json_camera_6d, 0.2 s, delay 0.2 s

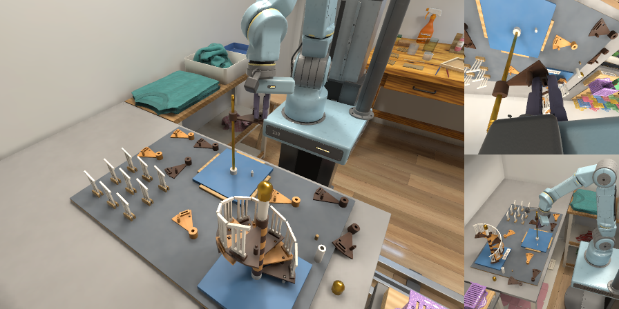R 67 -103 651, -1 91 42, 100 5 -7, 9. Base. Camera 566, -1 -77 -64
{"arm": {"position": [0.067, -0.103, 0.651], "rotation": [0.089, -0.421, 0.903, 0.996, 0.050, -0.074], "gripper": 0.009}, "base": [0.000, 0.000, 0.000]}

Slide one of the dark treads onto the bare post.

{"arm": {"position": [0.067, -0.034, 0.707], "rotation": [0.088, -0.420, 0.903, 0.996, 0.050, -0.073], "gripper": 0.000}, "base": [0.000, 0.000, 0.000]}
